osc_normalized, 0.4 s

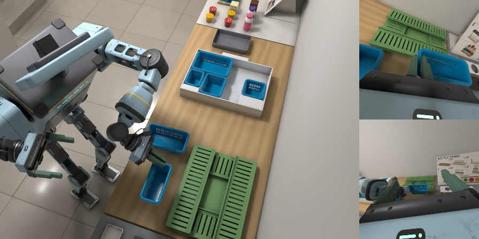R 433 -256 396, 88 47 -7, 47 -88 2, 110. L 609 -10 153, 81 18 -56, 28 -95 10, 10. Base. Camera 961 -455 1258, -30 48 -82, 83 55 2

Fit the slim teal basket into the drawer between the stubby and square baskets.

[0.000, 0.000, 0.000, 0.000, 0.000, 0.000, -1.00, 0.005, 0.544, 0.066, -0.004, 0.002, -0.009, 0.87, 0.000, 0.000, 0.000]
